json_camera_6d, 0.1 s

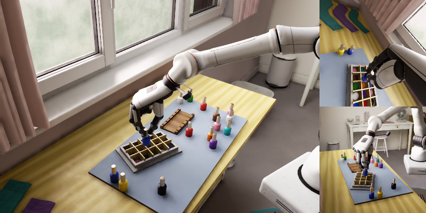R -49 86 1057, -5 84 53, -100 -2 -7, 3, tips 21 52 176, 35 76 179, 8 76 178, -14 61 79, -31 60 72. Camera 782, 3 -84 -54
{"arm": {"position": [-0.049, 0.086, 1.057], "rotation": [0.049, 0.535, -0.843, -0.998, -0.016, -0.068], "gripper": 0.003, "thumb": [0.021, 0.052, 0.176], "index": [0.035, 0.076, 0.179], "middle": [0.008, 0.076, 0.178], "ring": [-0.014, 0.061, 0.079], "little": [-0.031, 0.060, 0.072]}}

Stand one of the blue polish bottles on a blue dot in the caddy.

{"arm": {"position": [0.001, 0.081, 1.074], "rotation": [-0.082, 0.539, -0.838, -0.996, -0.074, 0.050], "gripper": 0.000, "thumb": [0.023, 0.066, 0.172], "index": [0.032, 0.068, 0.176], "middle": [0.009, 0.072, 0.175], "ring": [-0.014, 0.061, 0.080], "little": [-0.031, 0.060, 0.072]}}
